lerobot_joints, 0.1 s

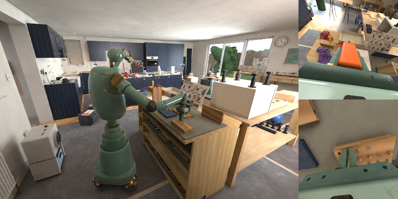R joints 48 39 -22 68 89 -127 47, 530 -443 910, 0 0 -100, -1 -100 0, 6. L joints 54 78 4 108 109 -103 47, 468 491 1357, 87 0 -49, -2 -100 -2, 42. Torso joints 365. Base. Camera -143 -1207 1431, 41 85 -32, 90 -43 -1
{"right_j1.pos": 48.1, "right_j2.pos": 39.3, "right_j3.pos": -22.2, "right_j4.pos": 67.9, "right_j5.pos": 89.3, "right_j6.pos": -126.8, "right_j7.pos": 47.4, "right_grip.pos": 6, "left_j1.pos": 54.3, "left_j2.pos": 78.1, "left_j3.pos": 3.7, "left_j4.pos": 108.1, "left_j5.pos": 108.7, "left_j6.pos": -103.2, "left_j7.pos": 47.5, "left_grip.pos": 38, "t1.pos": 365.0, "forward.pos": 0.0, "left.pos": 0.0, "turn_left.pos": 0.0}

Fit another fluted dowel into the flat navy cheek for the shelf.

{"right_j1.pos": 51.5, "right_j2.pos": 44.3, "right_j3.pos": -33.1, "right_j4.pos": 67.8, "right_j5.pos": 94.5, "right_j6.pos": -120.0, "right_j7.pos": 47.1, "right_grip.pos": 0, "left_j1.pos": 54.9, "left_j2.pos": 78.2, "left_j3.pos": 3.3, "left_j4.pos": 108.1, "left_j5.pos": 108.7, "left_j6.pos": -103.2, "left_j7.pos": 47.6, "left_grip.pos": 29, "t1.pos": 364.3, "forward.pos": 0.0, "left.pos": 0.0, "turn_left.pos": 0.0}
